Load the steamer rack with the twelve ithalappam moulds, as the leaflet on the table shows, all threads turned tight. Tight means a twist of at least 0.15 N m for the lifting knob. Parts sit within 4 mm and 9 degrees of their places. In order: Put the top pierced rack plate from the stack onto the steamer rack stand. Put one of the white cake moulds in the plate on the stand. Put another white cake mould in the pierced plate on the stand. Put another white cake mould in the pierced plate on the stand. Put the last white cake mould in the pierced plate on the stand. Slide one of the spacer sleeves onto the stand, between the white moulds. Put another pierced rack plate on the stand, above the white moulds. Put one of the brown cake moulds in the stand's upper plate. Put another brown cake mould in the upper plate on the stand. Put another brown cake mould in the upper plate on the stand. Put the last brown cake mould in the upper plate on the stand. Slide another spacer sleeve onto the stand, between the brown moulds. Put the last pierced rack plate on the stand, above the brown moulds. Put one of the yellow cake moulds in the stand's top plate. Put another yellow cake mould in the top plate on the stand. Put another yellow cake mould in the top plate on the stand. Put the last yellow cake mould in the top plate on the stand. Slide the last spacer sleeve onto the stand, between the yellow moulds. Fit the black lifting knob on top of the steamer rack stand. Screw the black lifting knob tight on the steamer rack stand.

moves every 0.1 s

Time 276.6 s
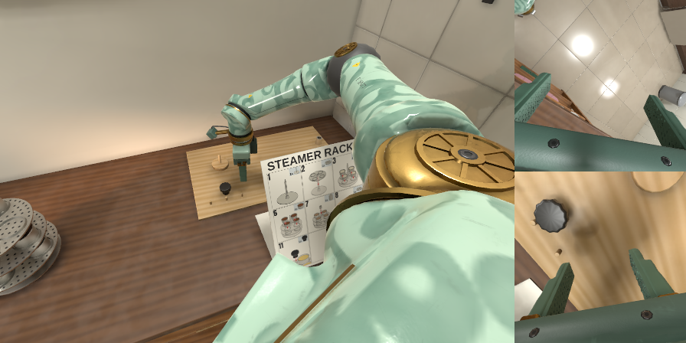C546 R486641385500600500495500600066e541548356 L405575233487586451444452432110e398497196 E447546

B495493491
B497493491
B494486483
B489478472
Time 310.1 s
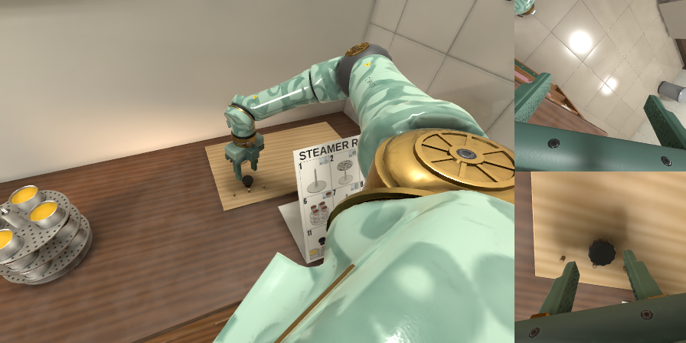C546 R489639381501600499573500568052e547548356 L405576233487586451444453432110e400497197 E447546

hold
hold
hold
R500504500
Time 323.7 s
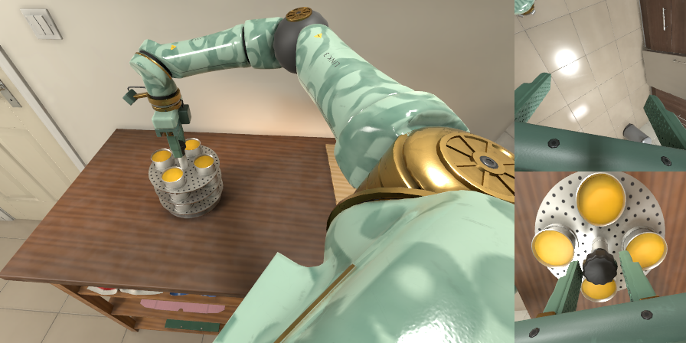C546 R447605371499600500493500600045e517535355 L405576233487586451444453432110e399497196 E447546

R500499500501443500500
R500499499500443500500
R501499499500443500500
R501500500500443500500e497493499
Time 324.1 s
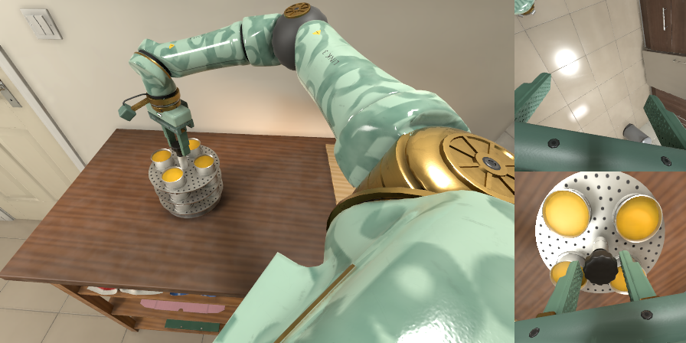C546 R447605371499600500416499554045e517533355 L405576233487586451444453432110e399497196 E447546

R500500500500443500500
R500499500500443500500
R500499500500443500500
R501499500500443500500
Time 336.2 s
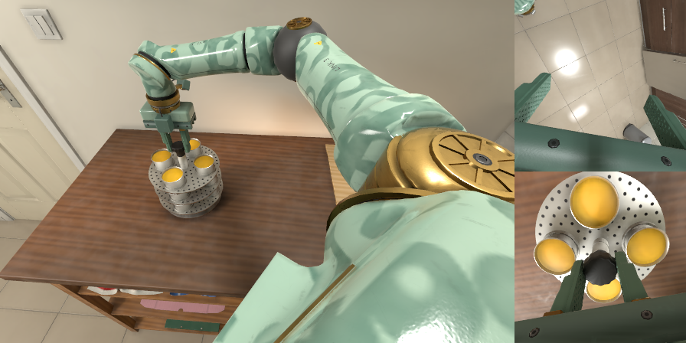C546 R446606371499600500599501484035e517539356 L405576233487586451444453432110e399497197 E447546

R500500500500557500500e501502500
R500500500500557501500
R500500500500557500500
R500500500500557500500
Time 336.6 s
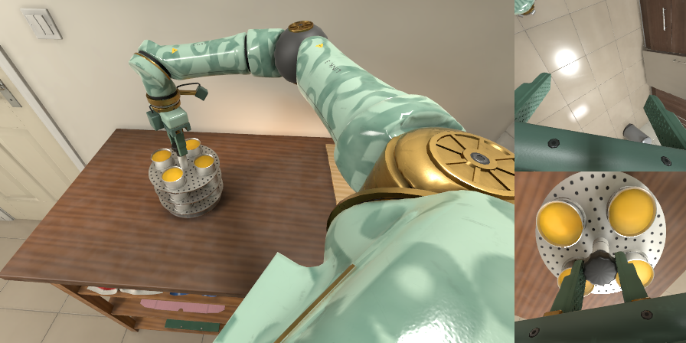C546 R447606371499600500554501416035e517540356 L405575233487586451444453432110e399497196 E447546

R500500500500557500500
R500500500500557501500
R500500500500551501500
R500500500500531500500
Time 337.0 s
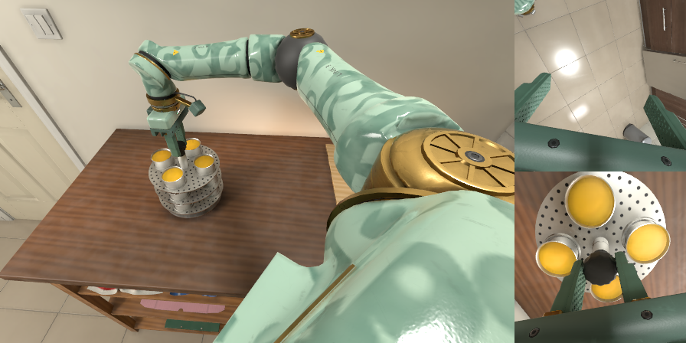C546 R447606371499600500486500401035e518542356 L405575233487586451444453432110e399497196 E447546

R500500500500512500500
hold
hold
R500500500500499500509
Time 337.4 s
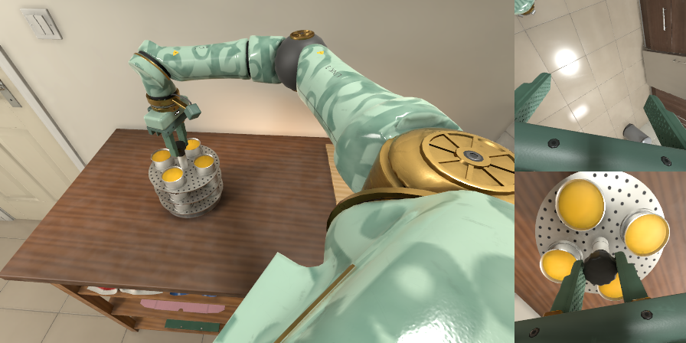C546 R447606371499600500467500405035e518543356 L405575233487586451444453432110e399497196 E447546

hold
hold
hold
R501499499500495500500
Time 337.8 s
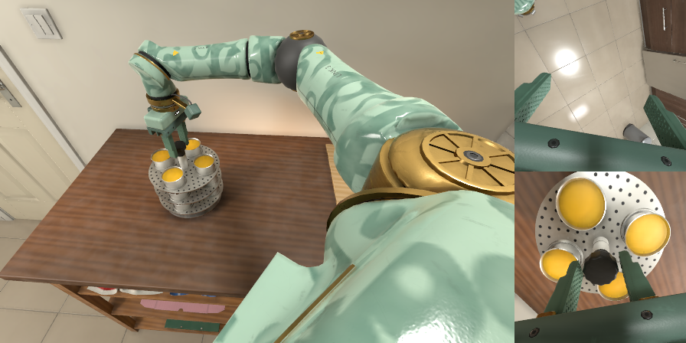C546 R447606371499600500468500405044e518543356 L405575233487586451444453432110e399497196 E447546

R501499499500475500500
R500499500500455500500
R500499500500445500500
R500500499500443500500
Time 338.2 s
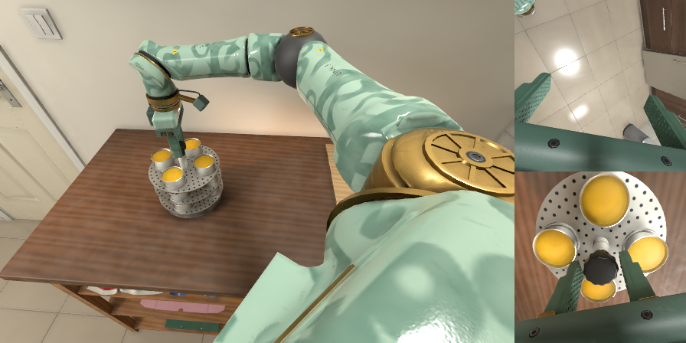C546 R447606371499600500521500402044e518541356 L405575233487586451444453432110e399497196 E447546

R500499499500443500500
R500499500500443500500e500491499
R501499500500443500500
R501499500500443500500
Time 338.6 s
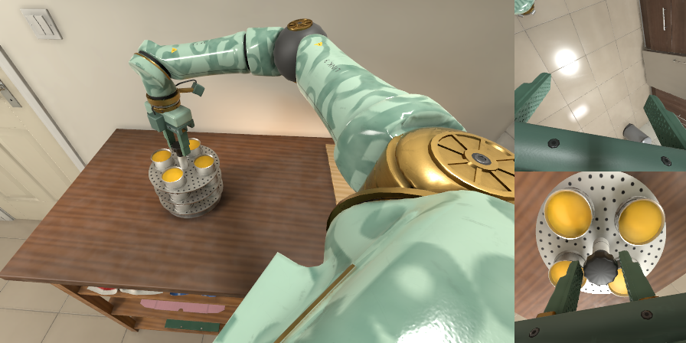C546 R447606371499600500581501441044e517539356 L405576233487586451444453432110e399497196 E447546

R500500499500443500500
R500499500500443500500
R500499500500443500500
R501500500500443501500
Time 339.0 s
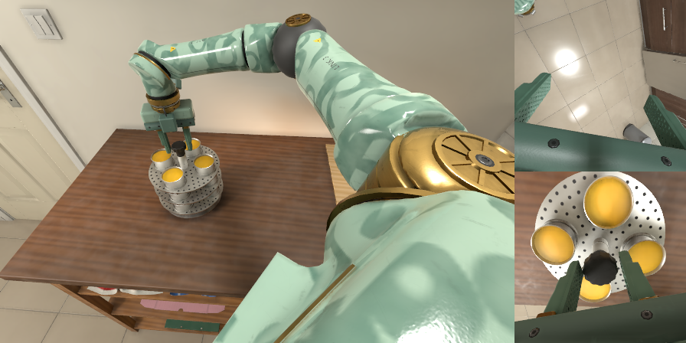C546 R447606371499600499598501520044e517537355 L405576233487586451444453432110e399497196 E447546

R500500500500443501500
R501499500501444500500
R500499500501444500500
R500500499500443500500
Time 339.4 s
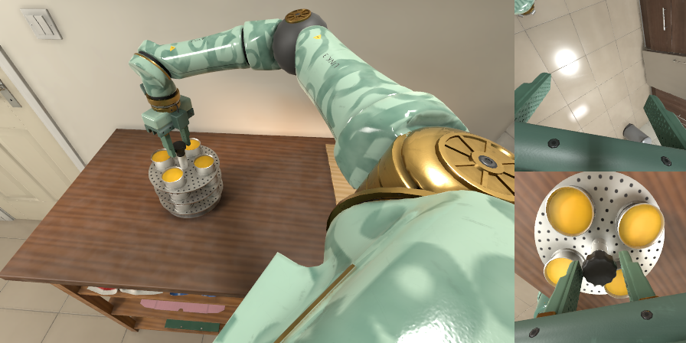C546 R447606371499600500543500590044e517535355 L405576233487586451444453432110e399497196 E447546

R500499499500443500500
R500499500500443500500
R501499500500443500500
R501500500500443500500
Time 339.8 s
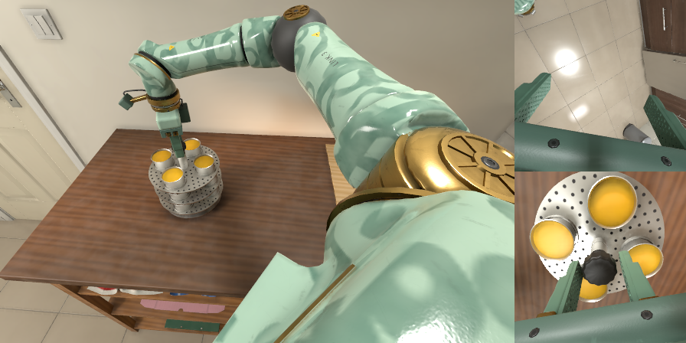C546 R447606371499600500462500592044e516534355 L405576233487586451444453432110e399497196 E447546

R501500499500443500500
R500499499500443500500
R500499500500443500500
R500499500500444500500
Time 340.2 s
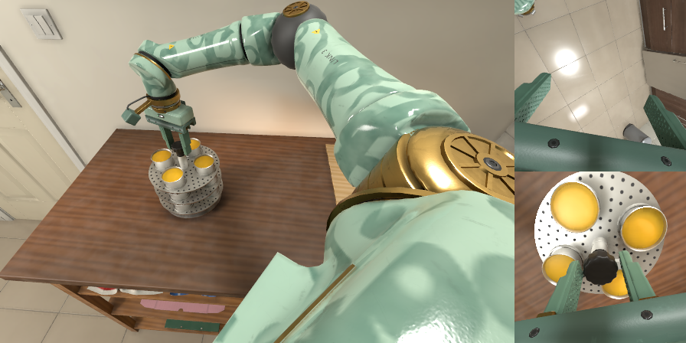C546 R447606371499600500406499534044e516533355 L405576233487586451444453432110e399497196 E447546

R500500500500444500500
R500500500500443500500
R501499500500443500500
R501499499500448500500
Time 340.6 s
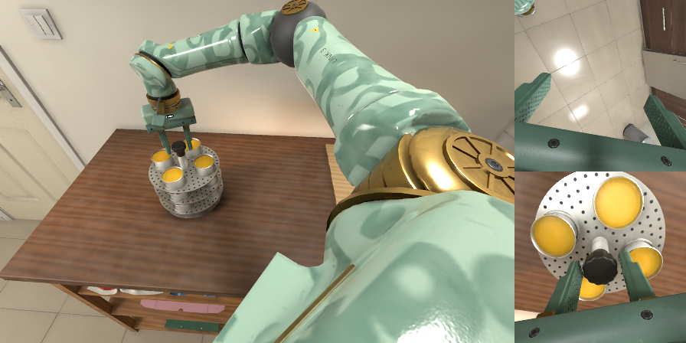C546 R447606371499600500411499454044e516532355 L405576233487586451444453432110e399497196 E447546

R500499499500468500500
hold
hold
R501500500500500500489
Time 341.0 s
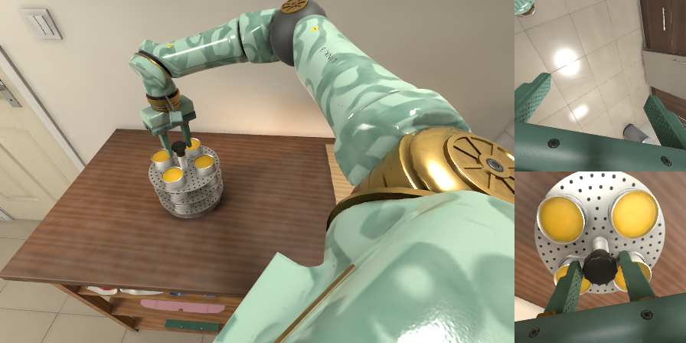C546 R446606371499600499427499431044e516532355 L405576233487586451444453432110e399497196 E447546

hold
hold
hold
R501500500500506500500
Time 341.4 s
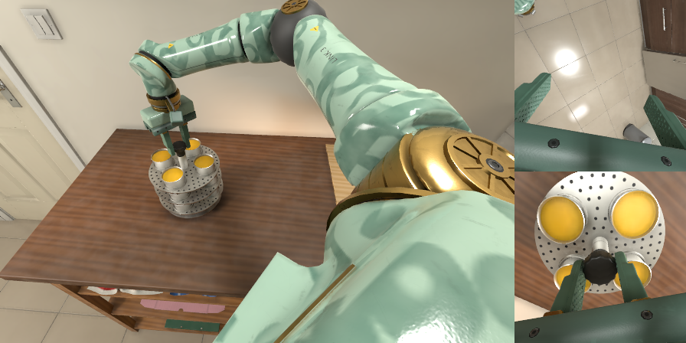C546 R447606371499600500428499431035e516532355 L405576233487586451444453432110e399497197 E447546

R501500500500526500500
R501500500500546500500e499498500
R501500500500555500500
R500500500500557500500
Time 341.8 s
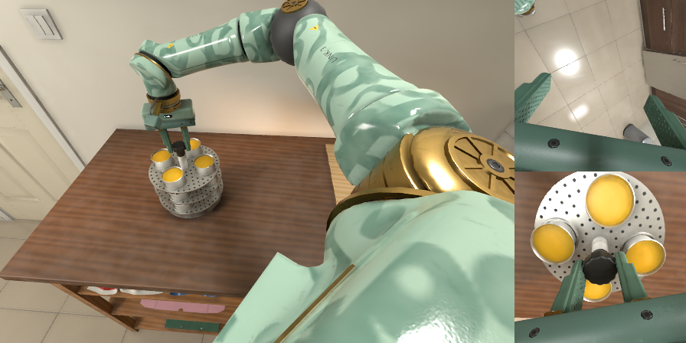C546 R447606371498600500401498489035e516531355 L405576233487586451444453432110e399497197 E447546

R500500500500557500500
R500500500500557500500
R500500500500557500500
R500500500500557500500
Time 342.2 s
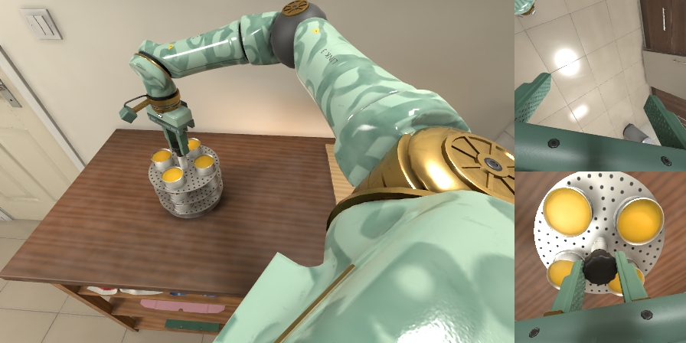C546 R446606371499600500425499566035e516533355 L405576233487586451444453432110e399497197 E447546

R500500500500557500500
R500500500499557500500
R500500500499557500500
R500500500500557500500
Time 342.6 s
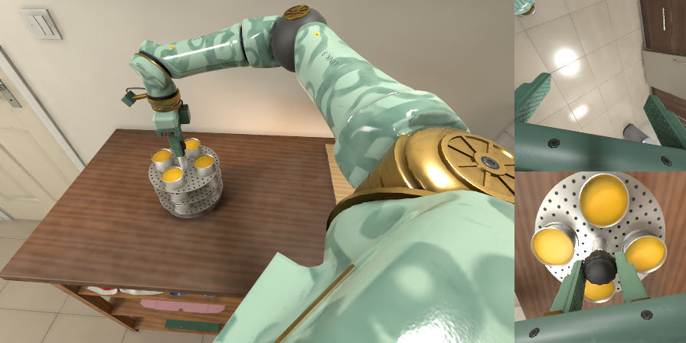C546 R447606371499600500498500600035e516534355 L405576233487586451444453432110e399497197 E447546

R500500500500557500500
R500500500500557500500
R500500500500557500500
R500500500500557500500
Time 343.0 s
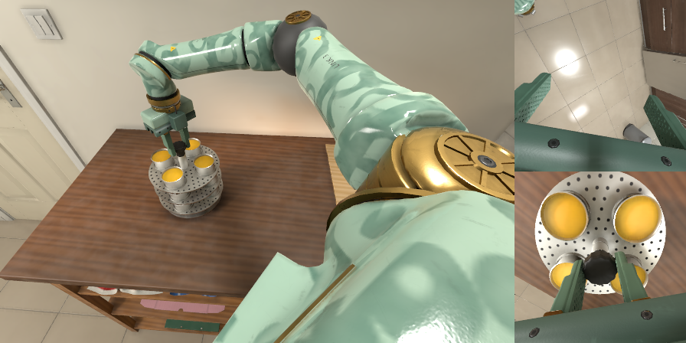C546 R447606371499600500572501569035e517536355 L405576233487586451444453432110e399497197 E447546

R500500500500557500500
R500500500500557500500
R500500500500557500500
R500500500500556500500
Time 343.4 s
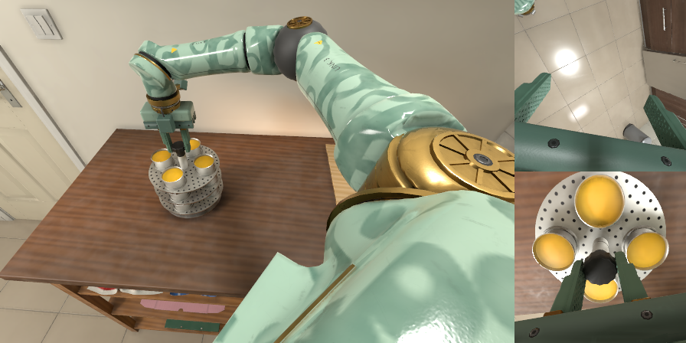C546 R447606371499600500600501493035e517538356 L405576233487586451444453432110e399497197 E447546

R500500500500557500500e500501500
R500500500500557500500
R500500500500557500500
R501500500500557500500
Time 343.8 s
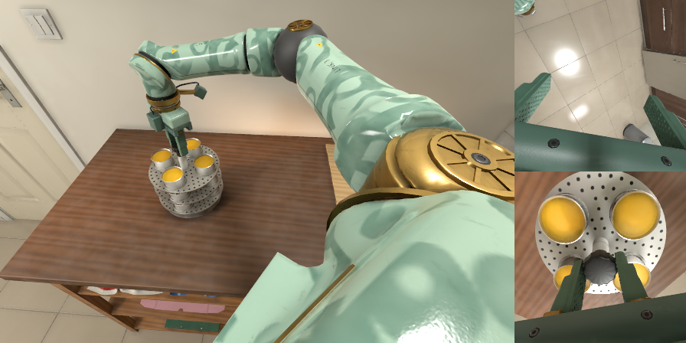C546 R446606371499600500570501429035e517539356 L405576233487586451444453432110e399497197 E447546

R501500500500557500500
R501500500500557500500
R500500500500557500500
R500500500499552500500
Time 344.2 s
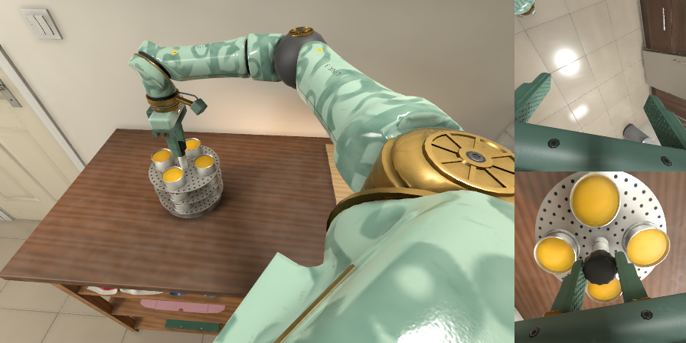C546 R447606371499600500485500401035e518542356 L405576233487586451444453432110e399497197 E447546

R500500500500531500500
R501500500500511500500
hold
hold
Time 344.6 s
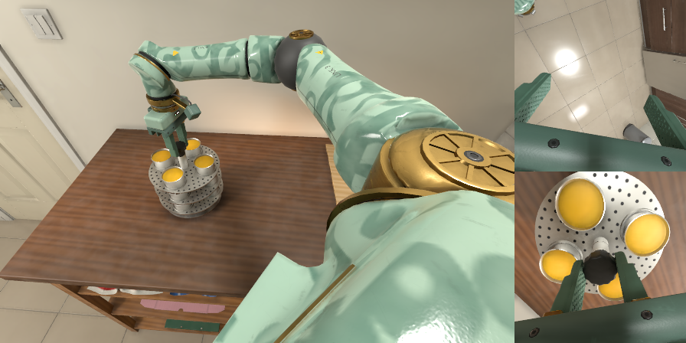C546 R447606371499600500467500405035e518543356 L405576233487586451444453432110e399497197 E447546

R501500499500500500509
hold
hold
R500499500
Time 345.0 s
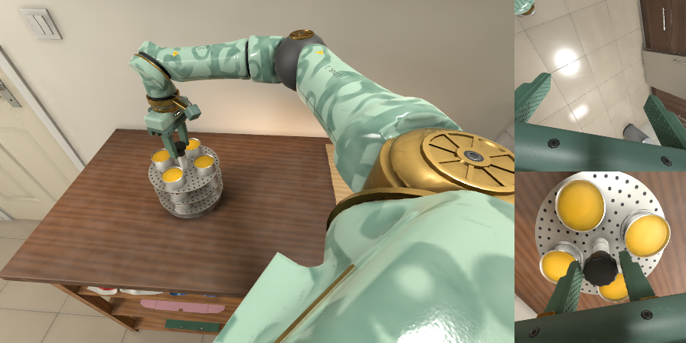C546 R447606371499600500467500406044e518543356 L405576233487586451444453432110e399497196 E447546

R500499500500494500500
R500499500500474501500
R500499500500455501500
R500499499500445500500
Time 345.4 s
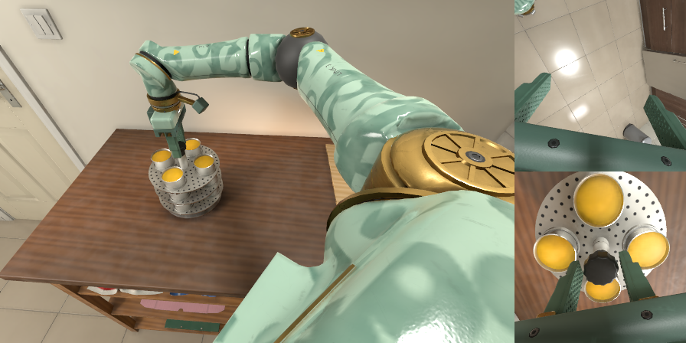C546 R447606371498600500511500401044e518542356 L405576233487586451444453432110e399497196 E447546

R500500499500443500500
R500500500500443500500
R500499500501443500500
R501499499501443500500
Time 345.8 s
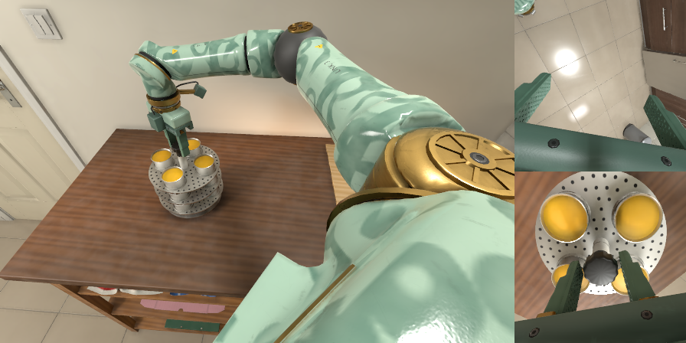C546 R447606371499600500574501433044e518540356 L405576233487586451444453432110e399497196 E447546

R501499499500443500500
R501500500500443500500e499491499
R500500500500443500500
R500499500500444500500
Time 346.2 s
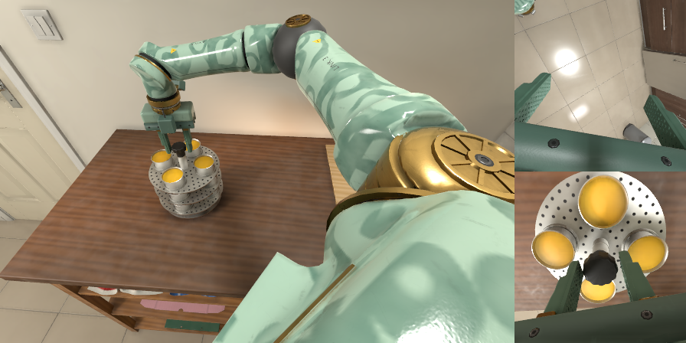C546 R446607371499600500600501510044e517537355 L405576234487586451444453432110e399497197 E447546

R500500500500444500500
R500499500500443501500
R500499500500443501500
R501499499501443500500
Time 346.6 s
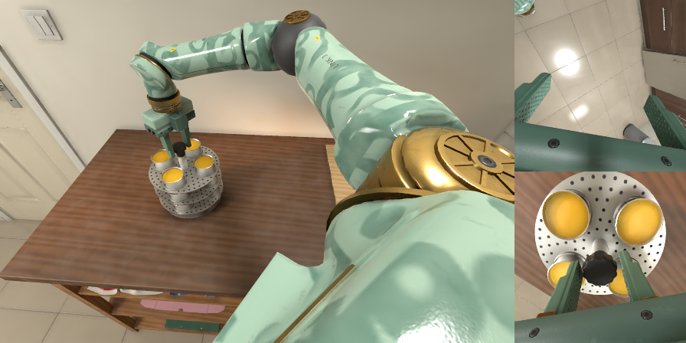C546 R446607371499600500552501585044e517536355 L405576233487586451444453432110e399497197 E447546

R500499499501443500500
R500499500500443500500
R500500500500443500500
R500500500500443500500
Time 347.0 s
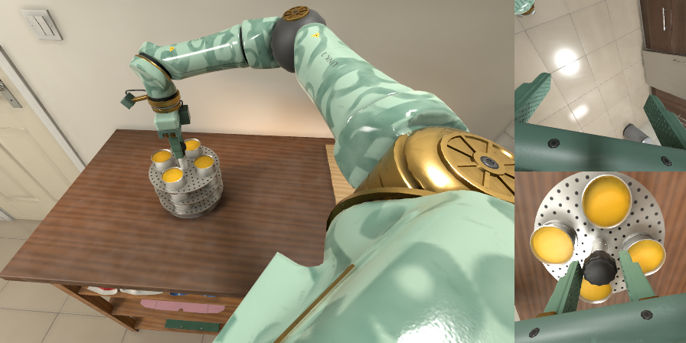C546 R446607371499600500482500598044e516535355 L405576233487586451444453432110e399497197 E447546

R501499499500443500500
R501499500500444500500
R500499500500444500500
R500499500500443500500
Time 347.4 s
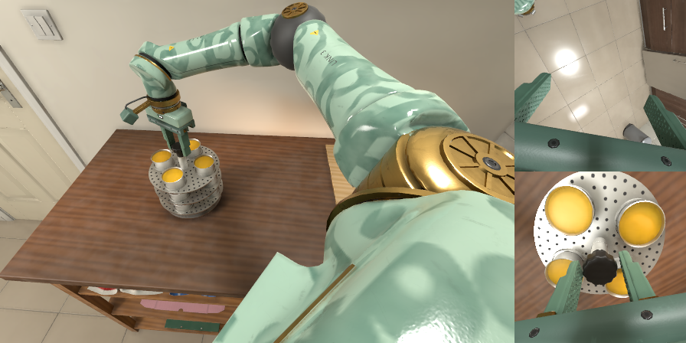C546 R446606371499600500411499545044e516533355 L405576233487586451444453432110e399497197 E447546

R501500500500443500500
R501500499500443500500
R500500499500443500500
R500499500500443500500
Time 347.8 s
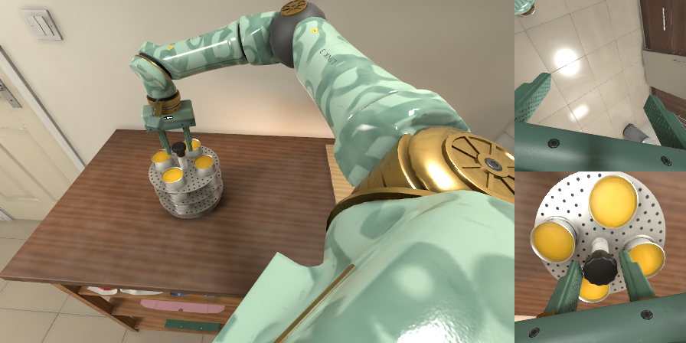C546 R446607371499600500407499464044e515532355 L405576233487586451444453432110e399497197 E447546

R500499500500449500500
R500499500500468500500
hold
hold
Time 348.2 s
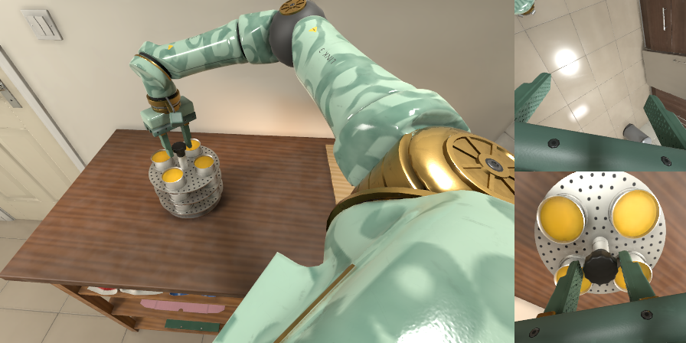C546 R446606371499600499427499431044e515532355 L405576233487586451444453432110e399497197 E447546

R501500499500500500489
hold
hold
hold
R501500500500506500500
